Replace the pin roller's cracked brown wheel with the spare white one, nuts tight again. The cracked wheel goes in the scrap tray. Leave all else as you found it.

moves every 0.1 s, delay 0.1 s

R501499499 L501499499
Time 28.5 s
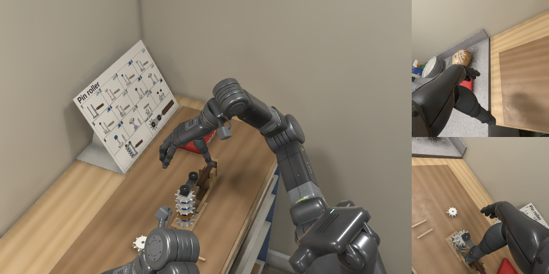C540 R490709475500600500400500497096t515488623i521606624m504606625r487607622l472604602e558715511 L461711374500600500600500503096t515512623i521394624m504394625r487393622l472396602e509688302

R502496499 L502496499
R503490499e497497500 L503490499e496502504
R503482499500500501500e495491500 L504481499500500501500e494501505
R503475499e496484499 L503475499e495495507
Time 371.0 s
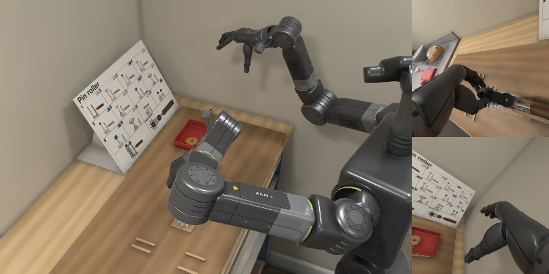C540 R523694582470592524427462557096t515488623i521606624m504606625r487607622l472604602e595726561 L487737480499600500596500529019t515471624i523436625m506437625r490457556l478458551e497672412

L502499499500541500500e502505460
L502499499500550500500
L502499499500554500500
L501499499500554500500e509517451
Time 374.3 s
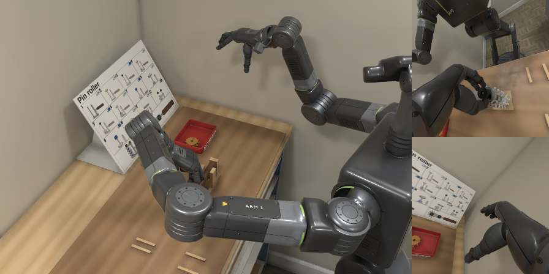C540 R523694583470592524427462557096t515488623i521606624m504606625r487607622l472604602e595726561 L487737480499600500400499493027t515475624i525433625m505433625r490457556l478458551e493688412

L501498499501447500500t500501500r500502506l500502503
L501498499501444500500r500500504l501502503
L501499499501444500500r500500504l501502503e512497454
L501498500501446500500r500500502l501501503
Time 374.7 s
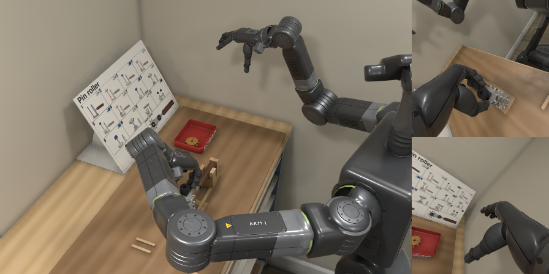C540 R523694582470592524427462557096t515488623i521606624m504606625r487607622l472604602e596726560 L487737480499600500430499428033t515478624i524429625m506429625r490459562l478461555e495688393

L502498501501449500500r500500502e513488469
L502498501501454500500r500500502
L502498501501457500500l500499501
L502498500501459500500r500501501e506487493
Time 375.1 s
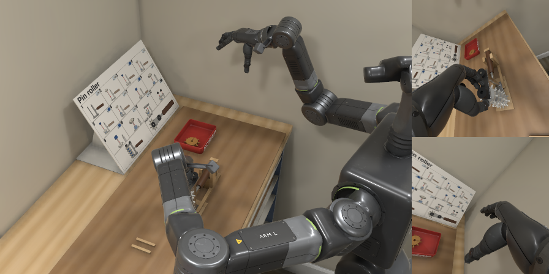C540 R523694582470592524427462557096t515488623i521606624m504606625r487607622l472604602e595726561 L487737480500600500494500400033t515477624i524429625m506429625r490459565l479462558e500684380

L502498500501459500500r500501501l500499501e502492500
L502498500500458500500
L501499501500456500500
L501499501500453500500
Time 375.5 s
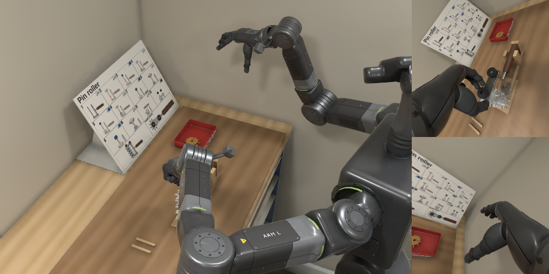C540 R523694582470592524427462557096t515488623i521606624m504606625r487607622l472604602e595726561 L487737479500600500550500413033t515477624i524429625m506429625r490460566l478461559e502681380

L501498501500449500500
L501498501500446500500
L501498501500445500500
L501499500499444500500e495486557
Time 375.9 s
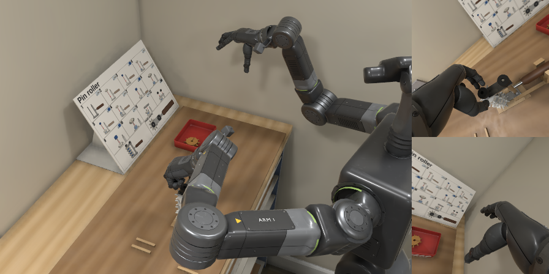C540 R523694582470592524427462557096t515488623i521606624m504606625r487607622l472604602e595726561 L487737480500600501594500466033t515477624i524429625m506429625r490460566l478461559e498676393

L502499500499444500500
L502499500499445500500e502489552
L502499500499445499500e508482550
L502499499499445499500e512478544
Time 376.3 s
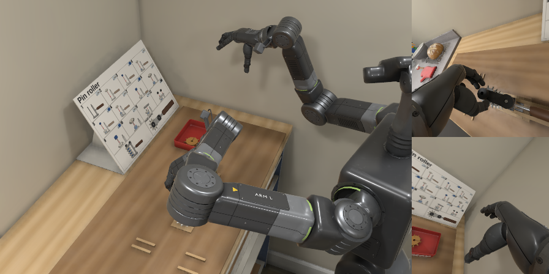C540 R523694583470592524427462557096t515488623i521606624m504606625r487607622l472604602e595726561 L487737480499600502591500542033t515477624i524429625m506429625r490460566l478461559e497672414

L502498499499445499500e514480539
L501499499500447499500e510491532
L501498500500454500500e507497523
L501499499500465500500e510490519
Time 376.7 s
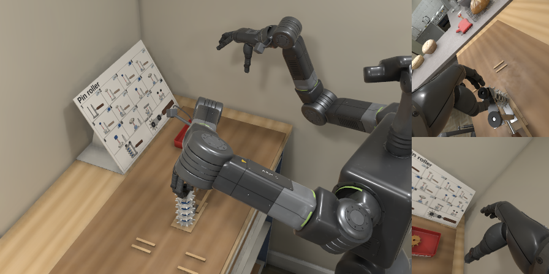C540 R523694583470592524427462557096t515488623i521606624m504606625r487607622l472604602e595726561 L487737480500600501536499593033t515477624i524429625m506429625r490460566l478461559e501665430

L501499499500481500500
hold
hold
hold
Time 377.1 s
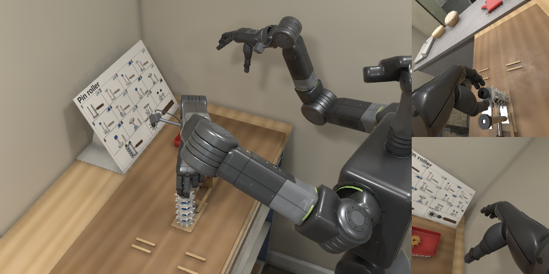C540 R523694583470592524427461557096t515488623i521606624m504606625r487607622l472604602e595726561 L487737480499600500504500600033t515477624i524429625m506429625r490460566l478461559e504662435

hold
hold
L500499500t500497500i500504500m500503500
L500499499500501500500t500491500i500510500m500509500
L500499499500502500500t500489500i500511500m500511500
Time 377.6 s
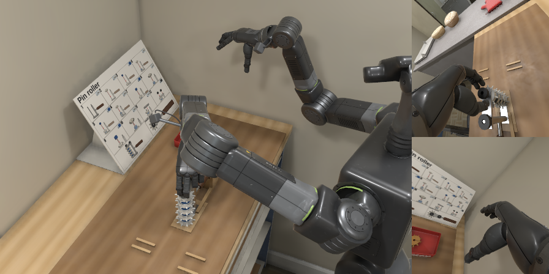C540 R523694583470592524427462557096t515488623i521606624m504606625r487607622l472604602e595726561 L487737480499600500504500600030t515476624i524431625m506430625r490460566l478461559e504662435

L501499499500504500500t500497500i500502500m500501500r500500499
L501499500500515500500t501492498i499502499m500501499r500500497l501500498
L501500500500528500500t502486495i498505497m500503497e502492494
L500499499500542500500i499507497m500505497r500500497l501500497
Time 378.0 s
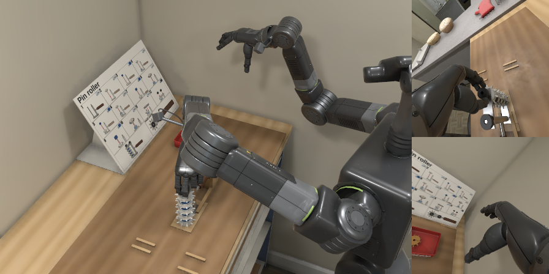C540 R523694583470592524427462557096t515488623i521606624m504606625r487607622l472604602e595726561 L487737480500600500519500598021t515471624i524435626m506435625r490460565l479461558e504662434

L500499498500550500500t501486496i499510497m500507498r500500497
L501499498500554500500t500486496l501500498e499491471
L501498499500555500500i499509498r500500497l500500498e494500462
L501499499500555500500l500500498e490511454
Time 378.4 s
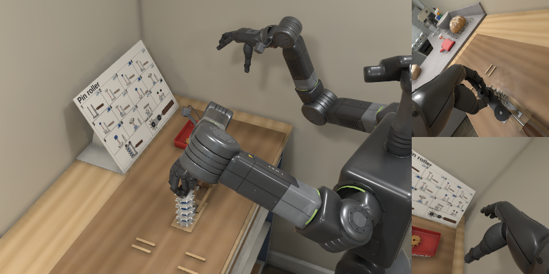C540 R523694583470592524427462557096t515488623i521606624m504606625r487607622l472604602e595726561 L487737480500600500578500563020t516471624i524436625m506436625r490460562l479461556e504658426

L500499499500555500500e487521446
L500499499501554501500r500499497l500499498
L501499499501554501500
L502499500500555500500
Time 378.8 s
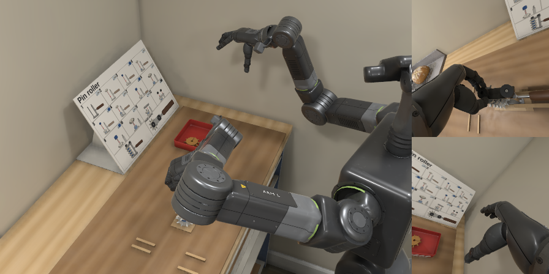C540 R523694582470592524427462557096t515488623i521606624m504606625r487607622l472604602e595726561 L487737480500600500600500490020t516471624i524436625m507437625r490460559l479460553e500664405

L501499500500554500500t499485496r500499498l500499498e503529447
L500499499501551500500
L500499499501547500500
L500499500501543500500r499498499
